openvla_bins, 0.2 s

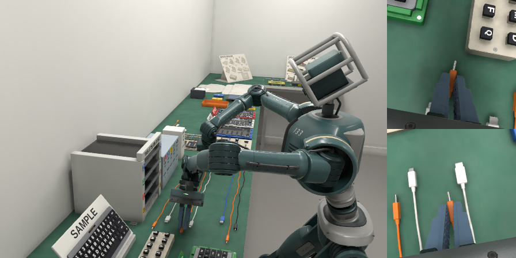R 78 140 1759, 5 66 75, 99 8 -15, 8. L -37 329 1232, -15 97 -19, -97 -11 22, 8. Base. Camera 1544, 4 -95 -31

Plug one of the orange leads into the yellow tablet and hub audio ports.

126 113 120 129 109 122 0 127 109 126 127 147 134 0 128 128 128
